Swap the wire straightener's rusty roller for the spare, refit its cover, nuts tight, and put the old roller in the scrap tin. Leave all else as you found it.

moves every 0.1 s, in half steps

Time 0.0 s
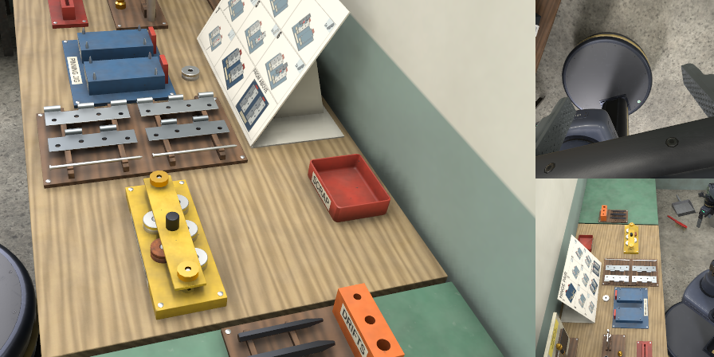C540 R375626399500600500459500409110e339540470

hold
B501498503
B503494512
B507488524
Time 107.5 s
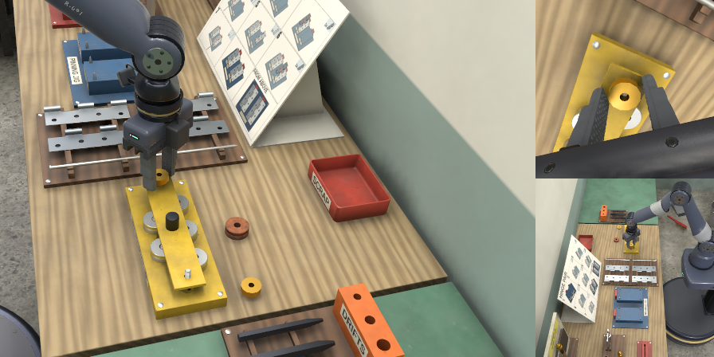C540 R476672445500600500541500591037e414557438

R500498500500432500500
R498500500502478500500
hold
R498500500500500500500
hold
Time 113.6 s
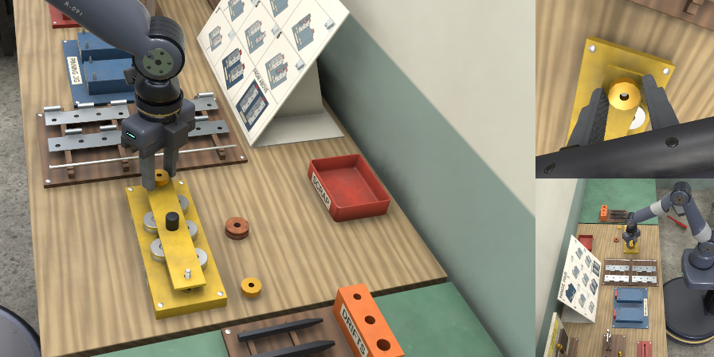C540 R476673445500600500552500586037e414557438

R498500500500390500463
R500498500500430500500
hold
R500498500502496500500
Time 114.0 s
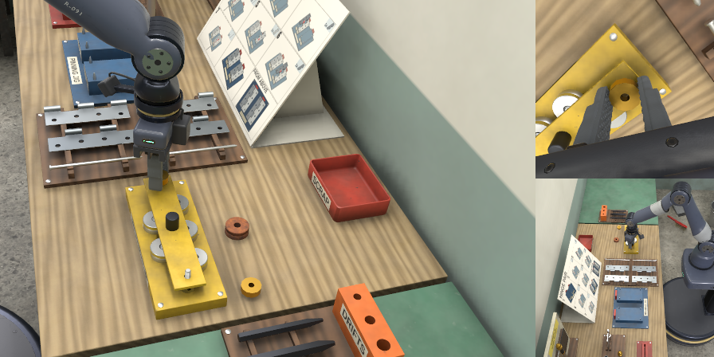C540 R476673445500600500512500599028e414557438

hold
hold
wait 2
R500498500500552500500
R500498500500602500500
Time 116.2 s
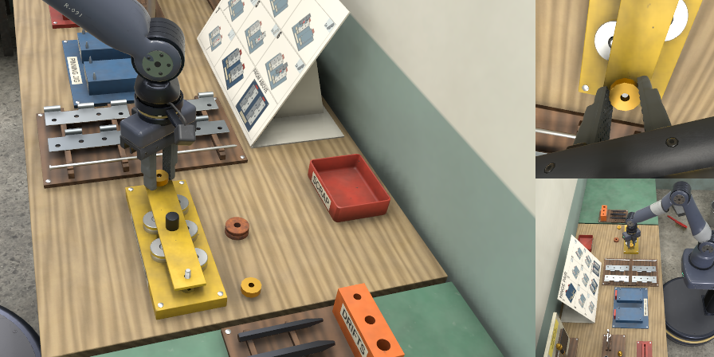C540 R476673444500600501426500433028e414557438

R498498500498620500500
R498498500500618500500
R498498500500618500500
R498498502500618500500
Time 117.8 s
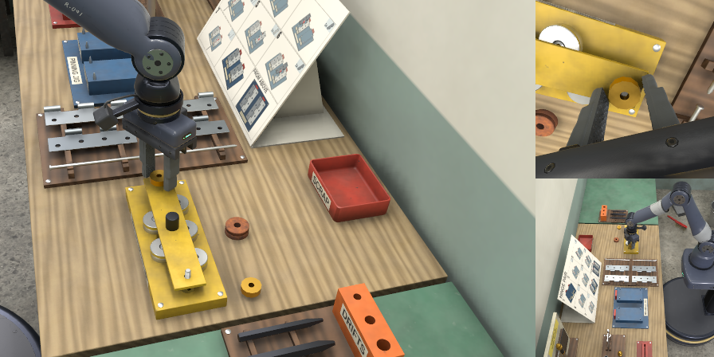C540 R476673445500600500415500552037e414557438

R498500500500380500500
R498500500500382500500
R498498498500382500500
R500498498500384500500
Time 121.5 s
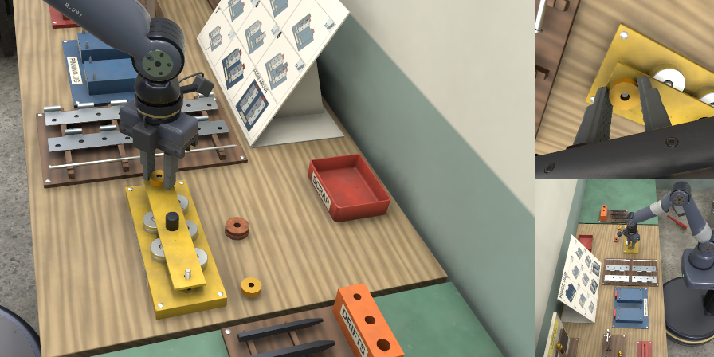C540 R476673445500600501582500443029e414557438

R498500500498618500500
R498500500498618500500
R498500500500616500500
R498500500500618498500
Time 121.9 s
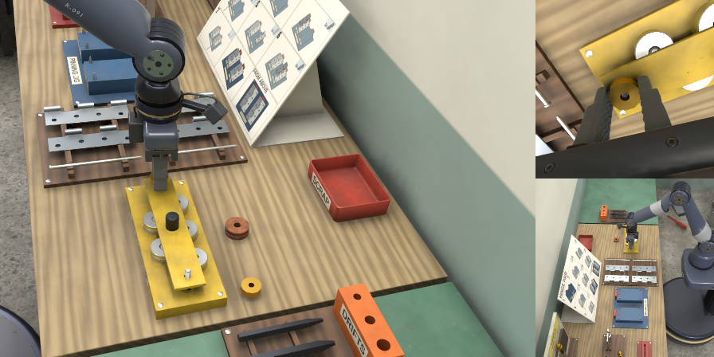C540 R476673445500600500506500400029e414557438

R498500500500620498500
R498500500500616500500
R498500500500618500500
R498500500500618500500
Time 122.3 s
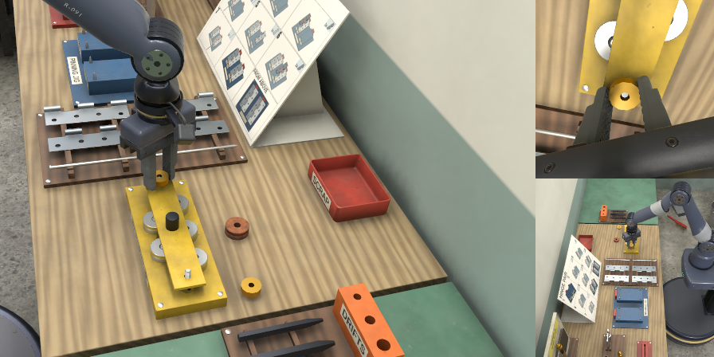C540 R476673444500600500426500433029e414557438

R498500500500620500500
R498500500500618500500
R498500500500620500500
R498500500500616500500
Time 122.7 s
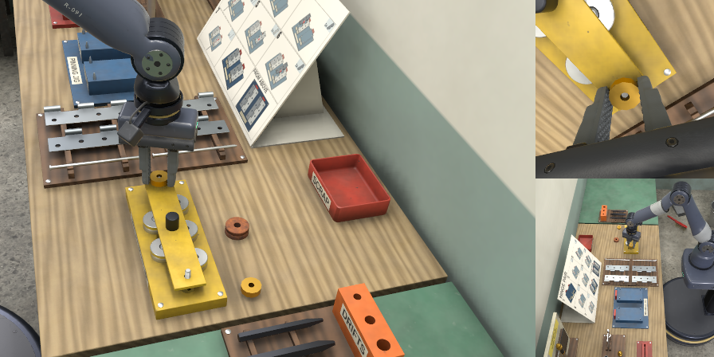C540 R476673444500600500401500516029e414557438

R498500500500618500500
R498500502500618500500
R500500500500618500500
R500500500500610500510
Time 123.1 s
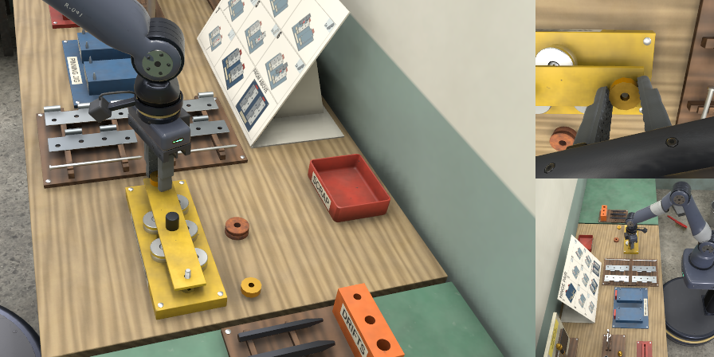C540 R476673444500600500451500587029e414557438

R500500500500568500509
R500500500500522500500
hold
R498498500500492500500
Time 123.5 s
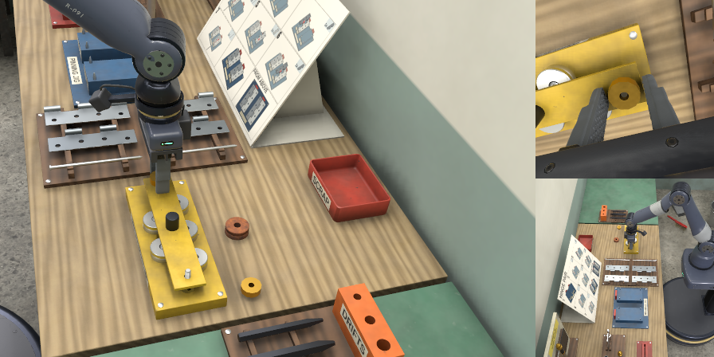C540 R476673445500600500468500595038e415557438

R498498500500454500500
R498498498500414500500
R498498498500396500500
R500498498502394500500
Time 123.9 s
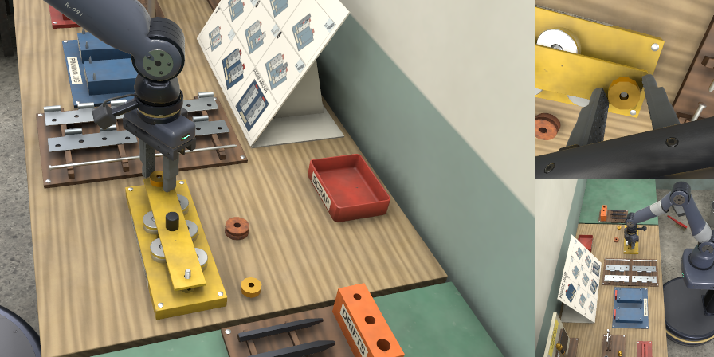C540 R476673445500600500418500557038e414557438

R500500500502394500500
R500500500500394500500
R498500500500394500500
R498498498500394500500
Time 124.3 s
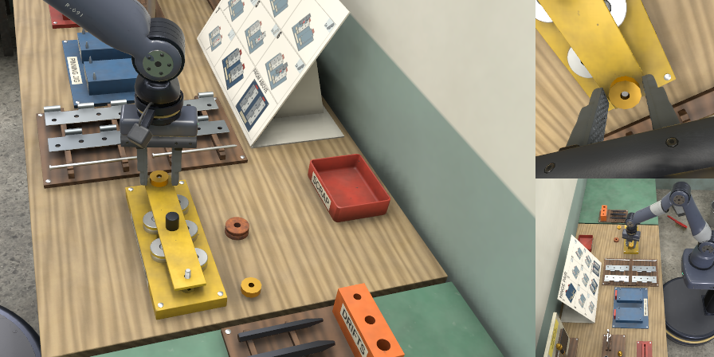C540 R476673445500600500402500480038e415557438

R498498498500394500500
R498498498500392500500
R500500500500394500500
R500500500500394500500
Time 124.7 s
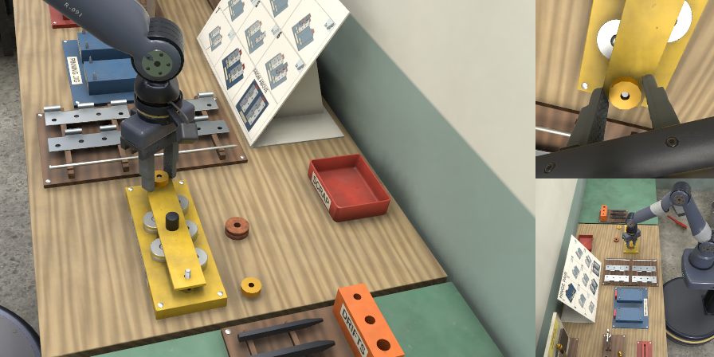C540 R476673445500600500447500415038e414557438

R500500500500392500500
R498498498500394500500
R498498498500394502500
R498498498500392502500
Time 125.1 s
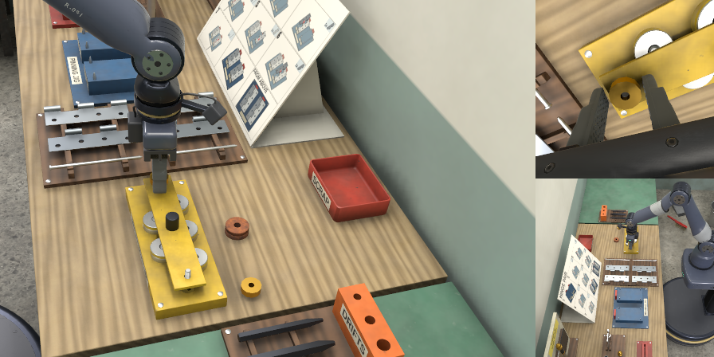C540 R476673445500600500526500403038e414557438

R500500500500394500500
R500500500500402500463
R498498500500440500500
R498498498500478500500
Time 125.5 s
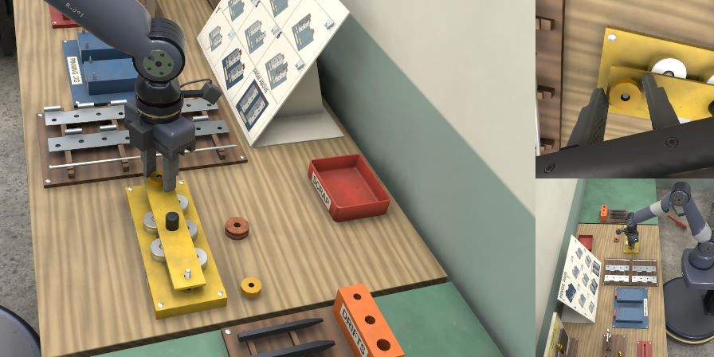C540 R476673445500600500574500433038e415557438

hold
hold
hold
hold
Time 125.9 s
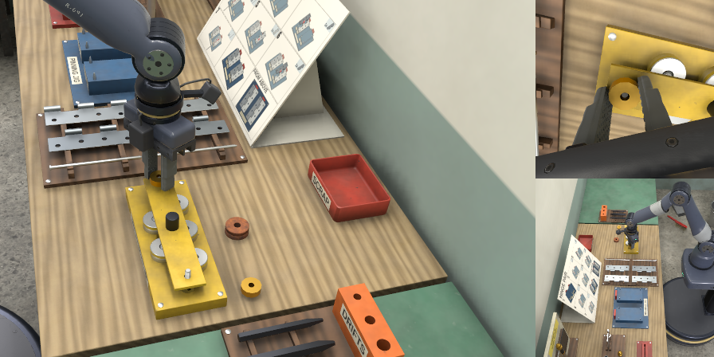C540 R476673445500600500574500433029e414557438

hold
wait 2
R498500500500544500500
R498500500500590500500
R498500500500604500500
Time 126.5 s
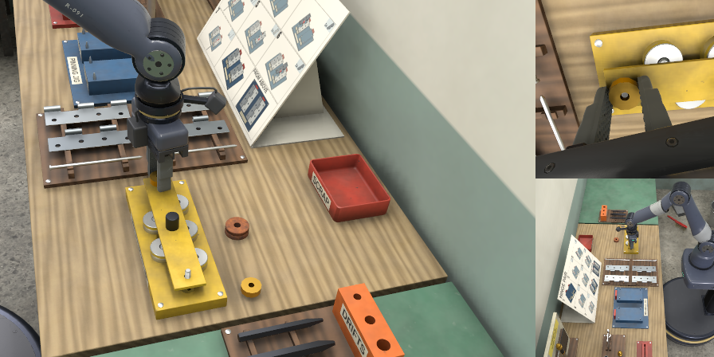C540 R476673445500600500539500408029e415557438

R498500500500608498500
R498500500500606498500
R498500500500608500500
R498500500500606500500
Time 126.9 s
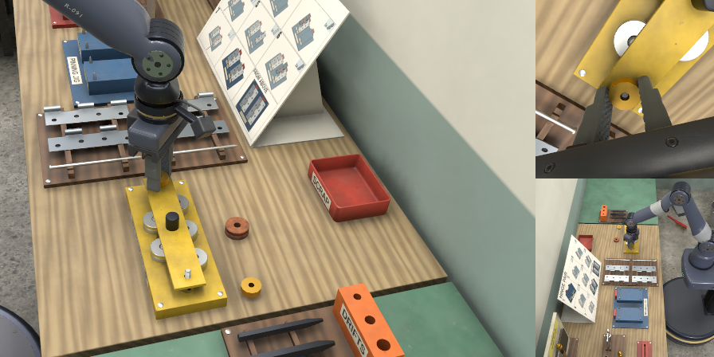C540 R476673445500600500460500408029e414557438

R498500500500606500500
R498500500500606500500
R498500500500606500500
R498500500500606500500
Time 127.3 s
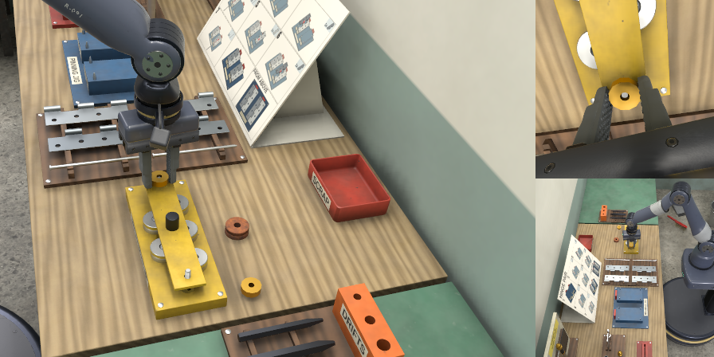C540 R476673444500600500406500466029e414557438

R498500500500606500500
R498500500500608500500
R498500500500604500500
R498500500500590500500
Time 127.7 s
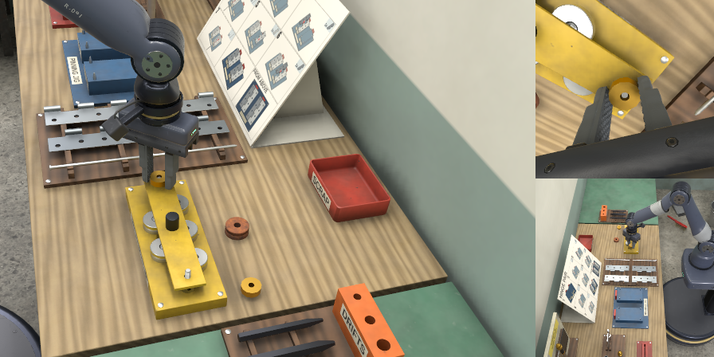C540 R476673444500600500409500542029e414557438

R498500500500576500500
R498500500500572500500
R498498500500566500500
R498498500500540500500
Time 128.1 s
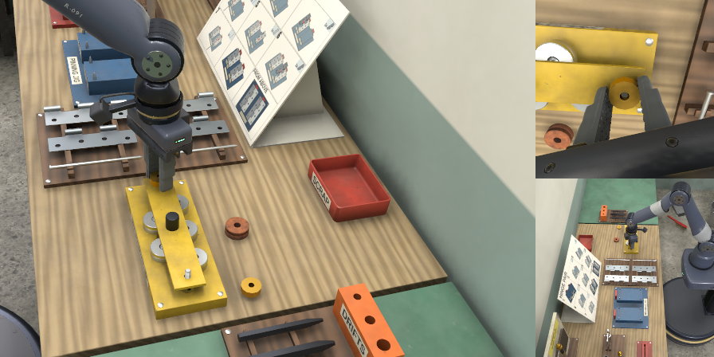C540 R476673445500600500440500580029e414557438

R498498500500516500500
R498498500500506500500
hold
R498498500500504500514
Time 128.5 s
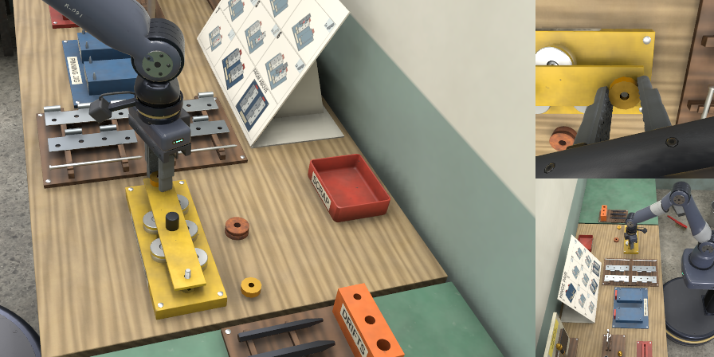C540 R476673445500600500442500581028e414557438

hold
hold
hold
R500496498500496500500
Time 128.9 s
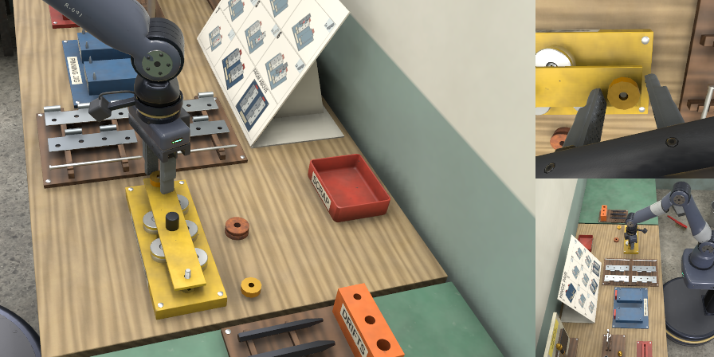C540 R476673445500600500443500582042e414557438

R501480496500480500500
R505462491500460500504
R522460474500432500500
R540468452500410500500
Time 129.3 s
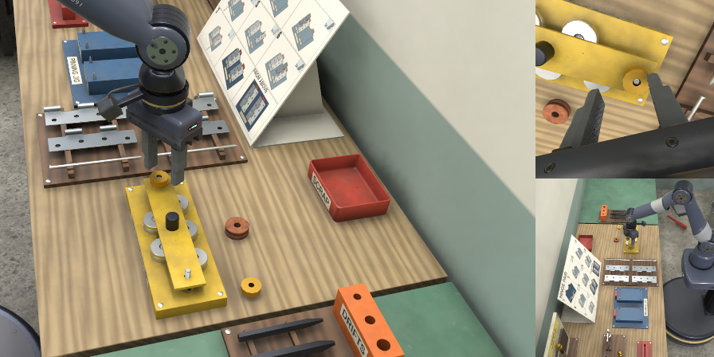C540 R479666441500600500415500553046e412555437

R554484436500402500500
R559496431500402500500
R562500426500398500500
R562500426500400500500
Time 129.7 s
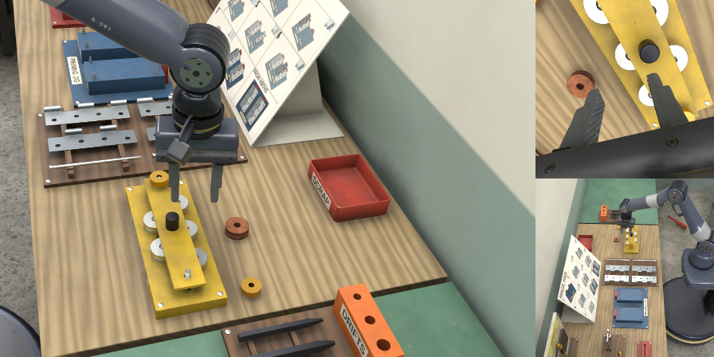C540 R493665426500600500402500481046e420561430

R560500426500400500500
R562500426500398500500
R560500428500400500500
R559504431500400498500
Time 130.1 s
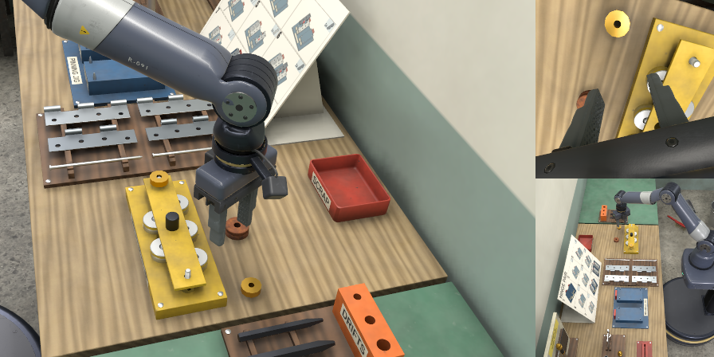C540 R507665409499600501443500418046e430571422

R549522443500400498500
R539542455500400498500
R522548474500400500500
R506540491500406498500
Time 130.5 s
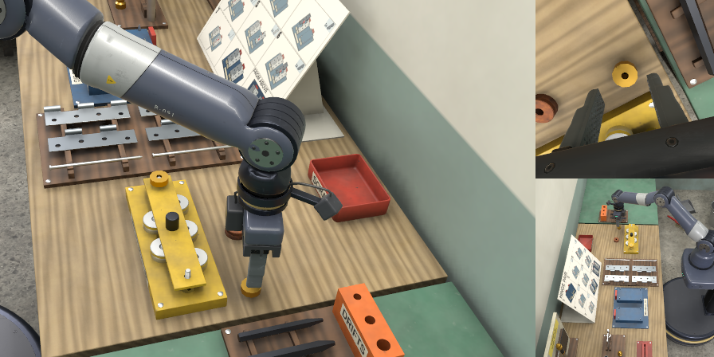C540 R514674401499600501514501401046e437583417

R500520498498442498500
hold
R498498502
hold
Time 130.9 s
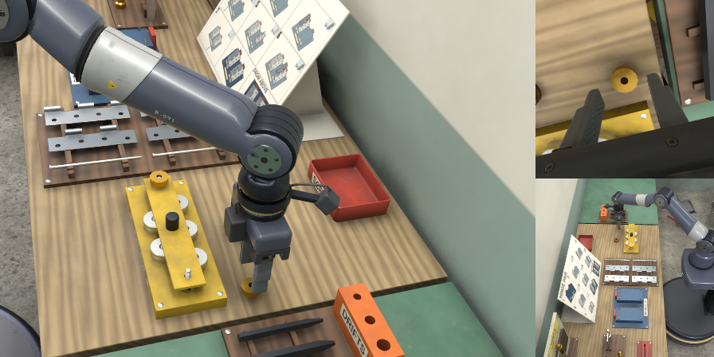C540 R514676401500600500531500405046e438585417

hold
hold
R498516500
R498534500
R498538500
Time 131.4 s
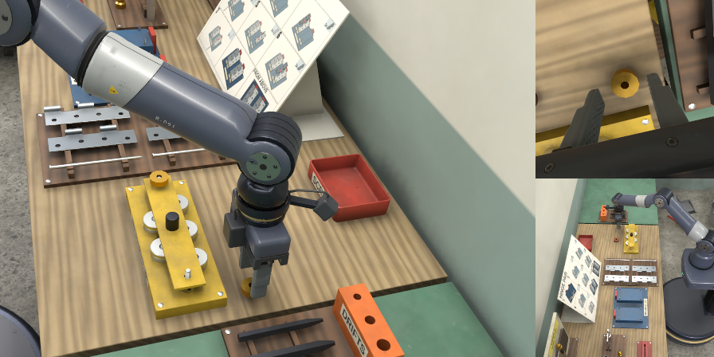C540 R514680401500600500531500405046e439586417

R498532500502500500460
R498518500502500500460
R498504498500500498460
R498498500500500498464
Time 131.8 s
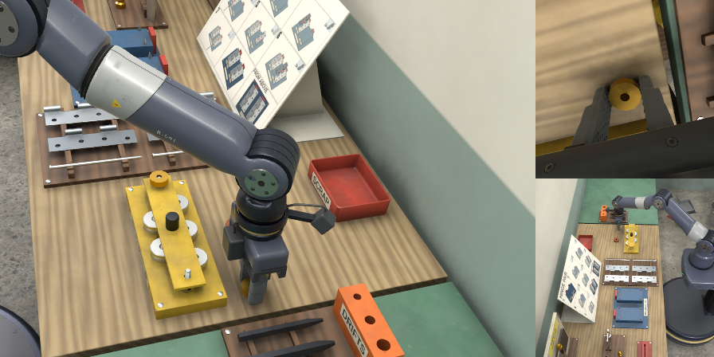C540 R514685401500600500531500405029e440588416

R498498500500500500500
hold
hold
hold
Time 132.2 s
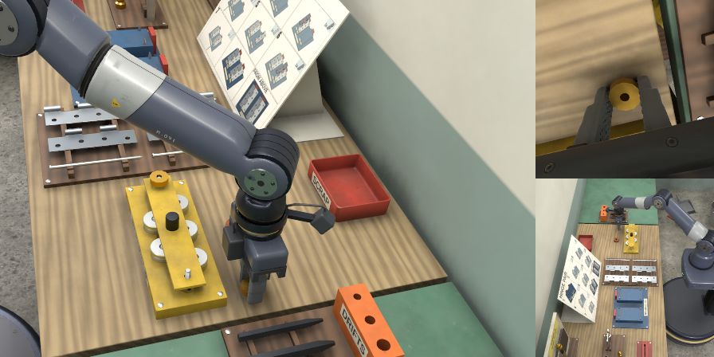C540 R514685401500600500531500405028e440588416

R498482500500470500500
R498464500500436500500
R498450500500416500500
R496442499500404500500
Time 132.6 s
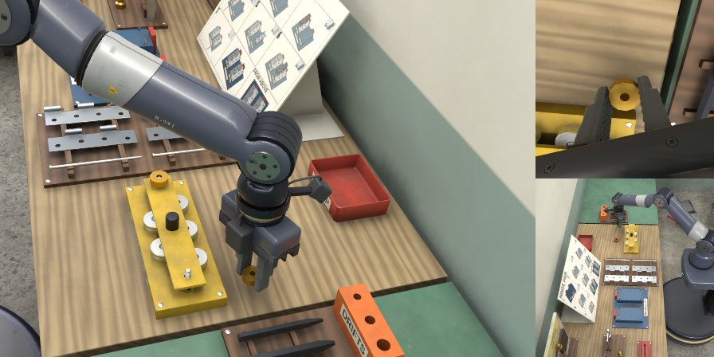C540 R514677402500600500573500431028e438585417

R489436498500398500500
R479436496500400500500
R460452493500398500500
R443470490500398500500
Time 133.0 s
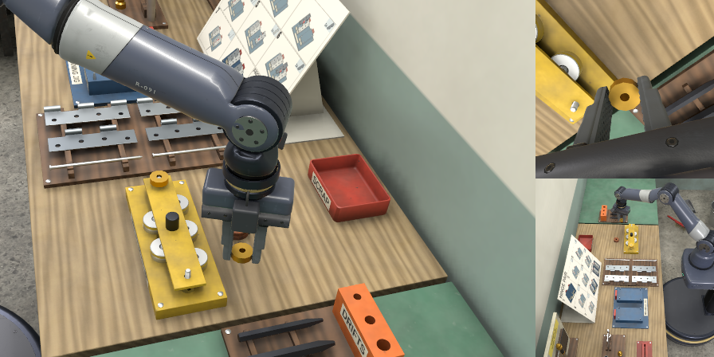C540 R508665400500600500600500502028e433576417

R433486490500400500500
R433494488500398500500
R439500489500398500500
R452506492500402502500
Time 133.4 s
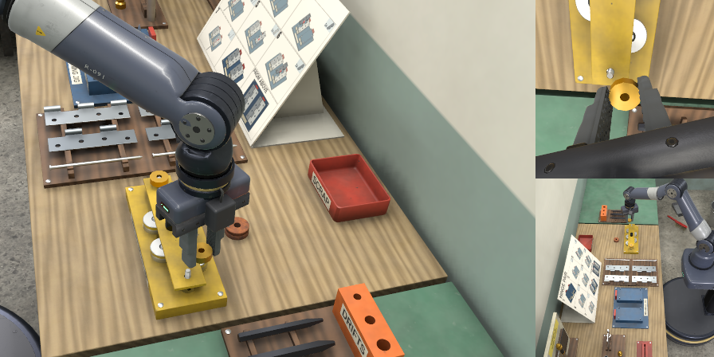C540 R495665398500600500571500571028e423566416

R469516495500426502500
R483524497500456500500
R494516499500480500500
R498506500
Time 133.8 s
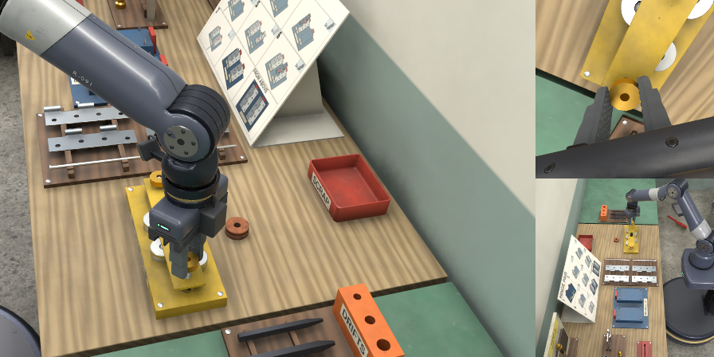C540 R492669397500600500547500588028e422565416

hold
hold
R498498500500500498500
R498500500
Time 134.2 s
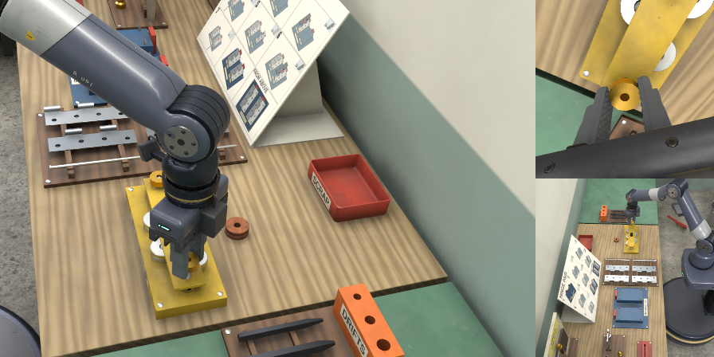C540 R492669397500600500547500588028e423566416

R498502500
R498506500
R498508500
R498510500
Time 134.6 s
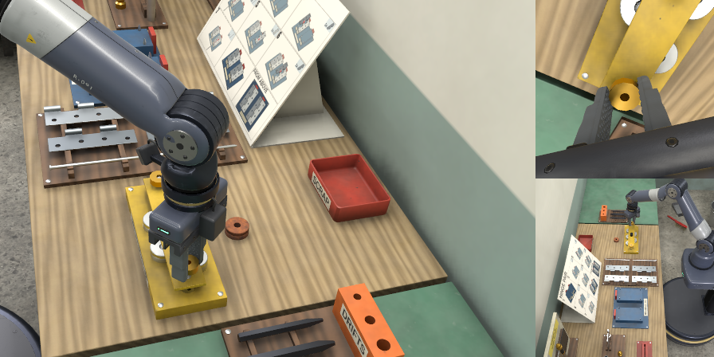C540 R492671397500600500547500588028e423566416

R500510500
R500508498
hold
hold
hold
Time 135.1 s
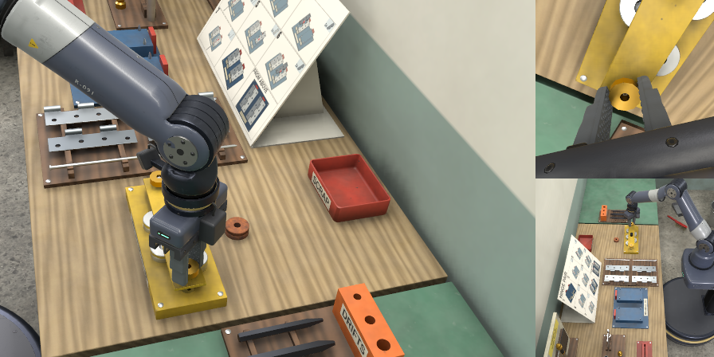C540 R492672397500600500547500588028e424567416

R498500500500548500500
R498500500500598500500
R498500500500616500500
R498500498500620500500
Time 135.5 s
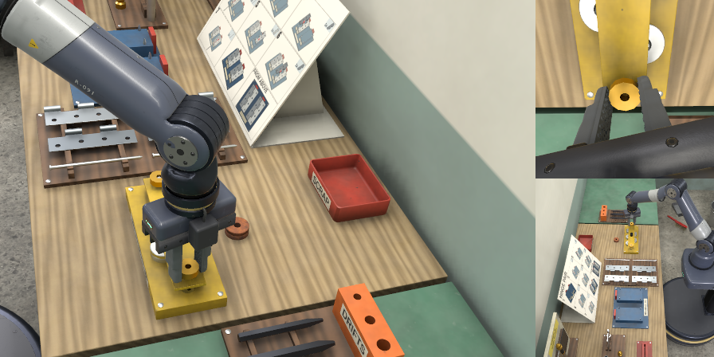C540 R492672397500600500588500547028e424567416

R498500498500616500500
R498500498500618500500
R498500498500620500500
R498500498500620500500
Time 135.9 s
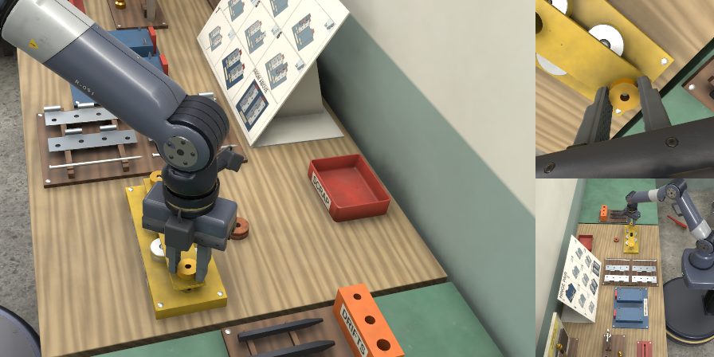C540 R492672397500600500592500461028e424567415

R498500498500618500500
R498500498500616500500
R498500498500618500500
R498500498500618500500
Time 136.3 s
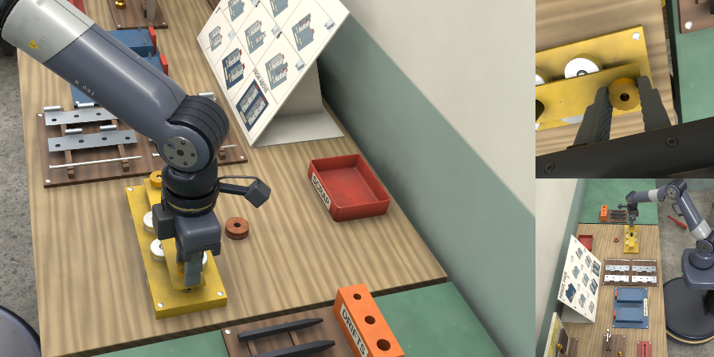C540 R492672397500600500527500404028e424567415

R498500498500620500500
R498500500500618500500
R498500500500620500500
R498500500500618500500
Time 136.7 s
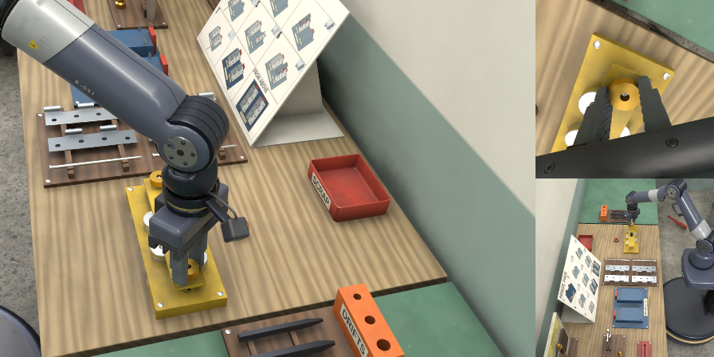C540 R492672397500600500440500420028e424567415

R498500500500618500500
R498500500500618500500
R498500500500616500500
R498500500500618500500
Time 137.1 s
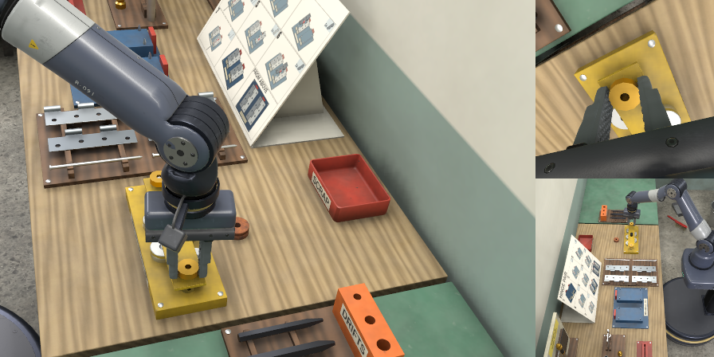C540 R492673397500600500400500497028e424567415

R498500500500616500500
R498500500500616500500
R498500500500618500500
R498500500500620500500
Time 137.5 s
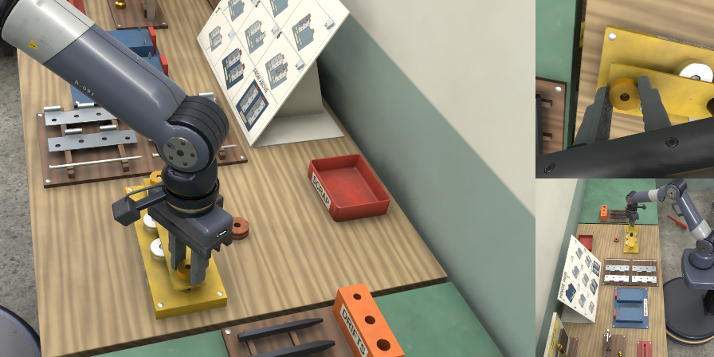C540 R492673397500600500434500576028e424567415

R498500500500620500500
R498500500500610500510
R498500500500568500509
R498500500500524500500
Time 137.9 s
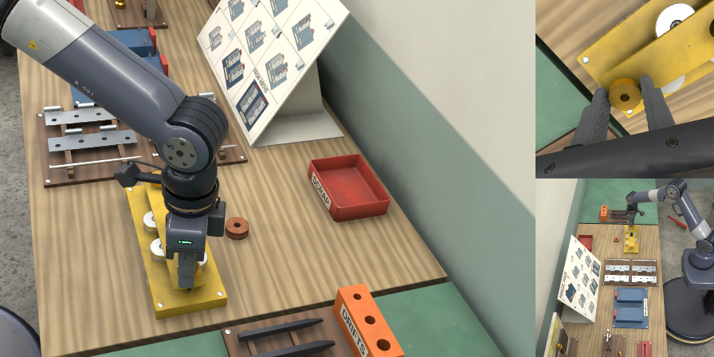C540 R492673397500600500503500600037e424567415

hold
R500498500500492500500
R500498500500450500500
R498498500500406500500
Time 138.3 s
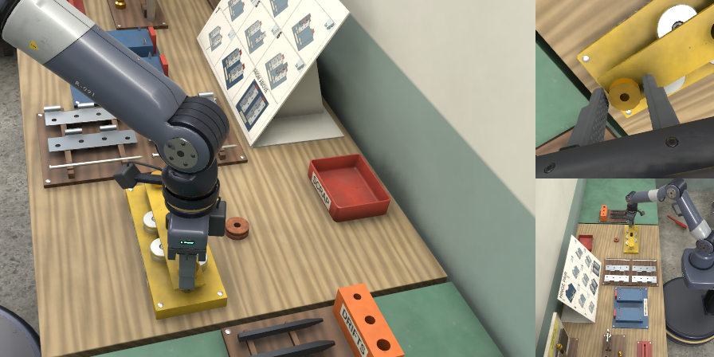C540 R492673397500600500489500599037e424567415

R498498498500386500500
R498496498500382500500
R500496500500384500500
R500498500500382500500
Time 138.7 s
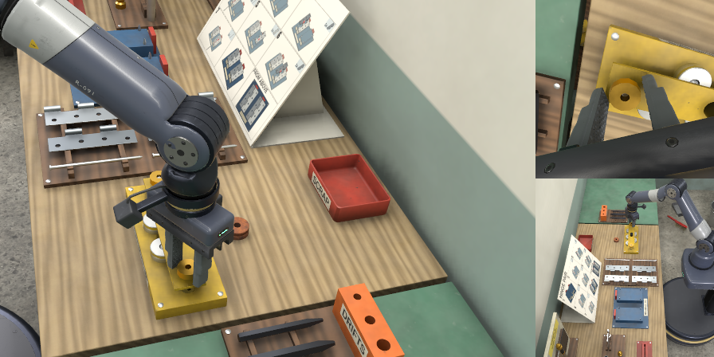C540 R492672397500600500416500554037e424567416

R498500500500382500500
R498498500500382500500
R498498500500382500500
R498498500500384500500
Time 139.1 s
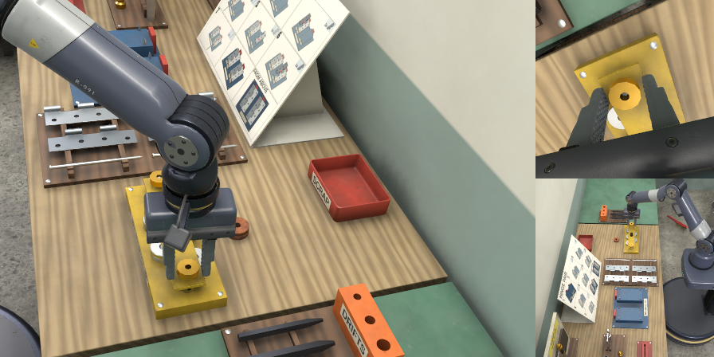C540 R492672397500600500405500468037e424567416

R498498500500382500500
R498498500500382500500
R498500500500382500500
R500500500500380502500
